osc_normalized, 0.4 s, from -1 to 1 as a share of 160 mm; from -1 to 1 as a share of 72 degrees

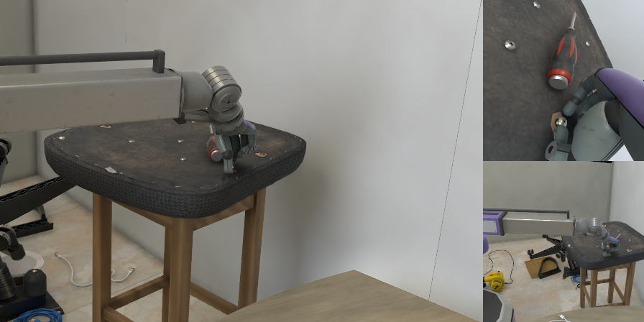R 559 731 203, 18 3 -98, -16 99 0, 3, tips 18 32 104, 18 63 105, 6 36 86, -9 31 78, -18 32 70. Camera 964 -713 783, -24 90 -35, 96 28 7

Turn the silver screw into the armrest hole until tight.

[0.004, -0.002, -0.001, 0.000, -0.004, 0.010, 1.00, -0.004, 0.018, 0.000, 0.007, -0.019, -0.006, 0.000, 0.000, 0.000, 0.000, 0.000, 0.000, 0.000, 0.000, 0.000]
